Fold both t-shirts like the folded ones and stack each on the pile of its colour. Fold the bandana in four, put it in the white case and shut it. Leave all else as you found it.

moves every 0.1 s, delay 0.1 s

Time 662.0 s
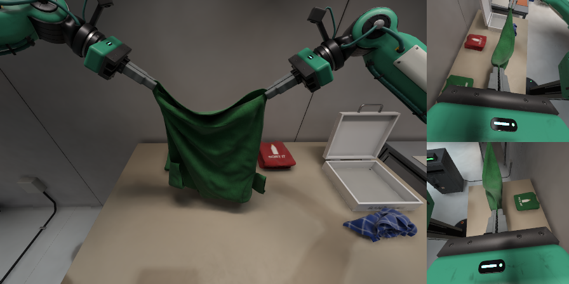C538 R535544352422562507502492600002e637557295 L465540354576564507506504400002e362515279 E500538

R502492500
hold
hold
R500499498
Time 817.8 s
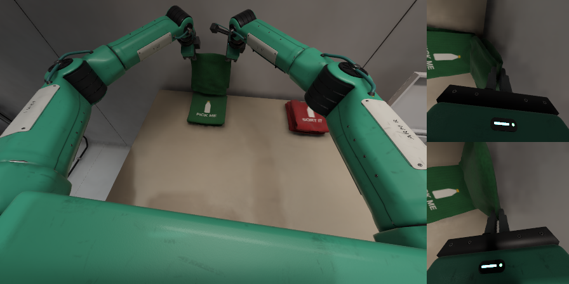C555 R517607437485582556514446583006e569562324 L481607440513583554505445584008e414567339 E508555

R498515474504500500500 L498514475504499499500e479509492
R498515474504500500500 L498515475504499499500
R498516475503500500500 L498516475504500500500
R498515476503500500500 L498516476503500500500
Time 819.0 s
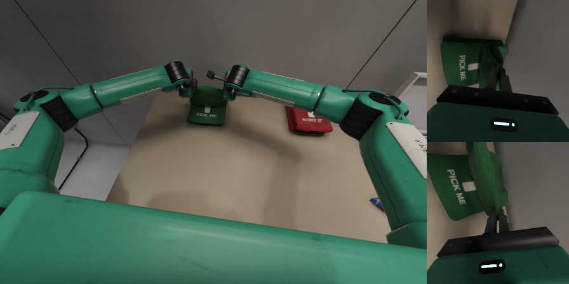C555 R514630408486575565514436576006e596576317 L477630412514576563504436576008e391581328 E508555

R498521480501500500500 L499521480501501501500
R499522480 L499522480501501501500
R499522481501500500500 L498522481501501501500
R499522481 L498523481502501501500
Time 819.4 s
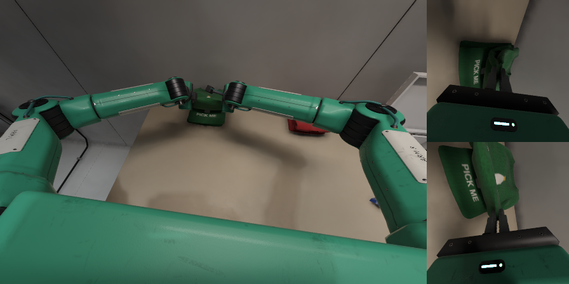C555 R513639400487574566514435575006e598582314 L476640404514576564506435576008e387585325 E508555

R499523482501500500500 L499523482502502501500e497510494
R499523483 L499523483
R499522485501500500500 L499520485501501501500
R500518488502500500500 L499519487501501502500e500515493
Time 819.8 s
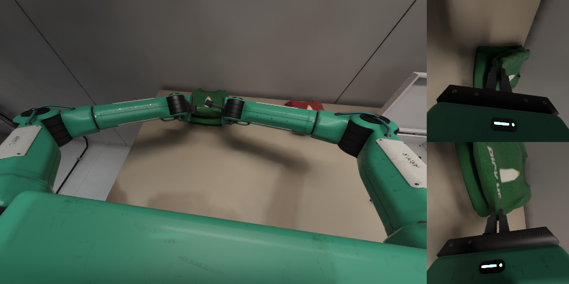C555 R512649393487573567514435574006e599588312 L476650397514575565508434574008e385590322 E508555

R500514490 L499514491e501516493
R500509493 L500510493501501501500e500514493
R501505496 Le500508496
hold
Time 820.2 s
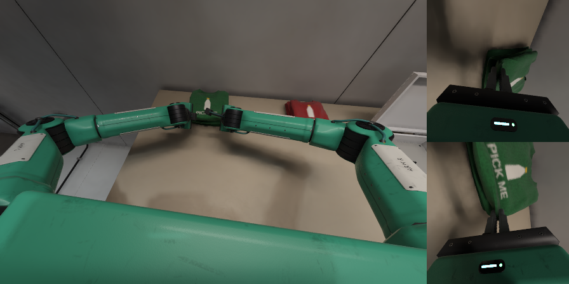C555 R512655389487572568514434574006e599593310 L475656393514574565511433574008e385596318 E508555

hold
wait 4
R500499499500501500520 L500499499500500500518
hold
hold
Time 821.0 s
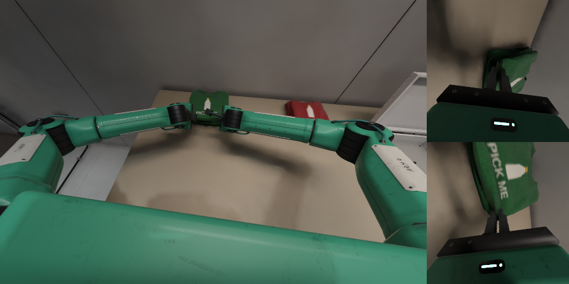C555 R512655390487572568514434573014e599593310 L475655393514574565511433574017e385596318 E508555

R501499499
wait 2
L501499498
R500497496 L501497496
R500494492500500500505 L500494492501500500505
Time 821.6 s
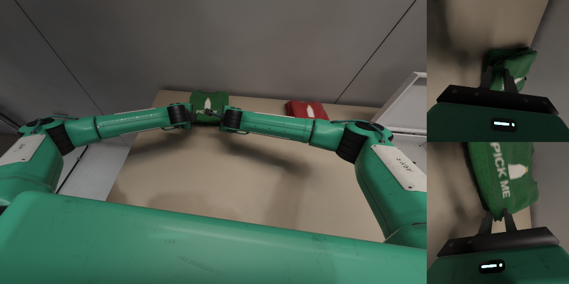C555 R512655389487572568515434573026e599593310 L475655393514574565511433574026e384596318 E508555

R500489487 L499489487
R499485482500500500505 L499485482500500500505
R499482480 L499482481499500500500
R499482481499499500506 L498482482499500500506
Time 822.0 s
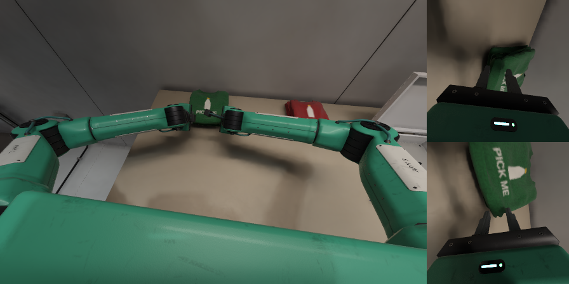C555 R511651384487572568514434573036e601592309 L474651387514574566511433573036e382596316 E508555

R499482482498499500500 L499482482498500500500e494491500
R499481483497500500505 L499482482497500500505e494489501
R499482484497500501500 L499482484497499500500
R500484486497500500503 L499483487497499500503
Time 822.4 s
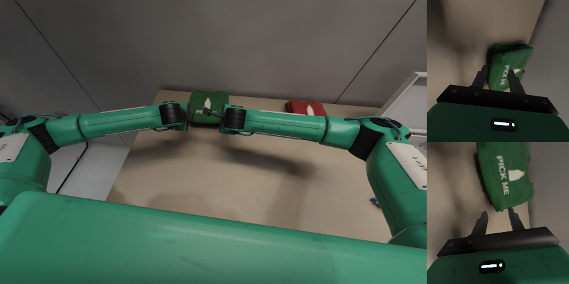C555 R511643377487574565514436576047e604589309 L473643380514576563510435575047e378592316 E508555

R501487489498500500500 L499487489497500500500
R501489493498500500500 L499490492498500500500
R501494495 L500493495
hold
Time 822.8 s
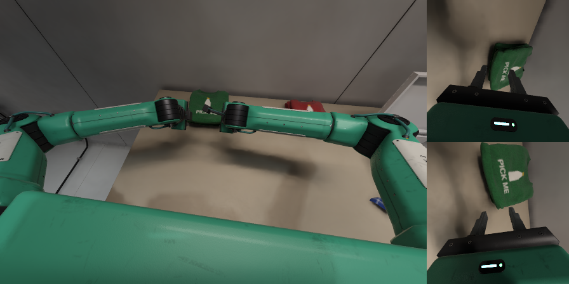C555 R511638373487576563514439578050e606586309 L473638376514578561510438578050e376589315 E508555

L501499499
R500499499
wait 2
R500499500
R500499501
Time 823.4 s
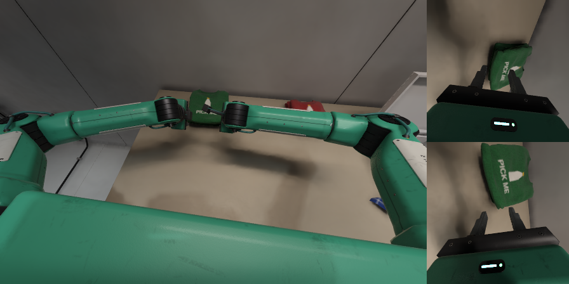C555 R511638373487577563514439578050e606586310 L473638376514578561510438578050e376589315 E508555

R500499501
hold
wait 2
B500497500
B500491500
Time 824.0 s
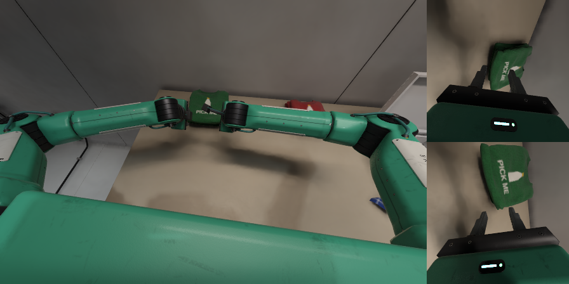C555 R511638373487577563514439578050e606586310 L473638376514578561510438578050e376589315 E508555

B500483500
B500474500
R503499499 B500466500
B500459500
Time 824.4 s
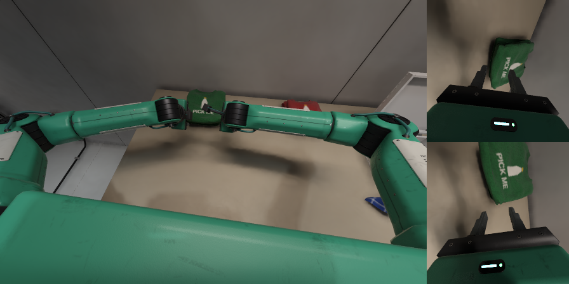C555 R511638373487577563514439578050e607586309 L474638376514578561510438578050e378589315 E508555

B499452500
B499445500
B500440500
B500436500
